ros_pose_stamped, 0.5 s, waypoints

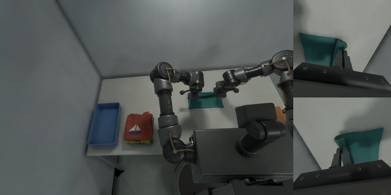R 555 -83 54, 40 2 -92, -92 1 -40, 7. L 562 88 56, 38 -4 -92, 92 -2 39, 4. Base. Camera -127 278 1074, 55 13 -83, 1 -99 -14
right_pose: {position: {x: 0.5555, y: -0.0834, z: 0.0535}, orientation: {x: -0.690, y: 0.695, z: -0.135, w: 0.151}}
right_gripper: {position: 0.0071}
left_pose: {position: {x: 0.5621, y: 0.0885, z: 0.0559}, orientation: {x: 0.704, y: 0.682, z: 0.126, w: 0.152}}
left_gripper: {position: 0.0038}
base: {forward: 0.0000, left: 0.0000, turn_left: 0.000}

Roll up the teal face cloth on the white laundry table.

right_pose: {position: {x: 0.5460, y: -0.0846, z: 0.0466}, orientation: {x: -0.662, y: 0.656, z: -0.242, w: 0.270}}
right_gripper: {position: 0.0051}
left_pose: {position: {x: 0.5535, y: 0.0898, z: 0.0491}, orientation: {x: 0.675, y: 0.645, z: 0.233, w: 0.271}}
left_gripper: {position: 0.0008}
